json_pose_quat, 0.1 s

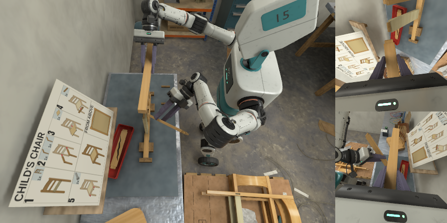R 545 114 1297, -4 72 -69, 100 7 1, 32. L 467 267 1133, 60 53 -59, -65 -10 -75, 41. Base. Camera 415 634 1897, 2 -47 -88, -99 -12 4
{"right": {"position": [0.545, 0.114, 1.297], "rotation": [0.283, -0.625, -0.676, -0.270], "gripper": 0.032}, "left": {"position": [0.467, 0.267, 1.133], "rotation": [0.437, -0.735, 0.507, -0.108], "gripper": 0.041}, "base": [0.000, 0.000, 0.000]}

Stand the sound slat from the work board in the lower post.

{"right": {"position": [0.544, 0.114, 1.298], "gripper": 0.000}, "left": {"position": [0.472, 0.251, 1.109], "rotation": [0.444, -0.686, 0.568, -0.097], "gripper": 0.031}}
